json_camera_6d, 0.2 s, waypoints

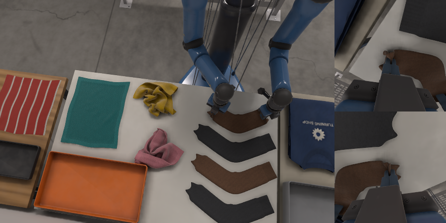R 237 -3 1228, -1 35 94, -85 -50 18, 4. L 480 21 1217, 3 35 93, -93 34 -10, 4. Base. Camera 2039, -1 -32 -95
{"right": {"position": [0.237, -0.003, 1.228], "rotation": [-0.531, 0.793, -0.299, -0.847, -0.500, 0.179], "gripper": 0.004}, "left": {"position": [0.480, 0.021, 1.217], "rotation": [0.354, 0.871, -0.342, -0.935, 0.341, -0.100], "gripper": 0.004}, "base": [0.000, 0.000, 0.000]}

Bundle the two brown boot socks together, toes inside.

{"right": {"position": [0.236, 0.006, 1.162], "rotation": [-0.528, 0.760, -0.380, -0.847, -0.501, 0.177], "gripper": 0.004}, "left": {"position": [0.469, 0.031, 1.150], "rotation": [0.352, 0.836, -0.422, -0.934, 0.343, -0.100], "gripper": 0.004}, "base": [0.001, 0.000, 0.000]}
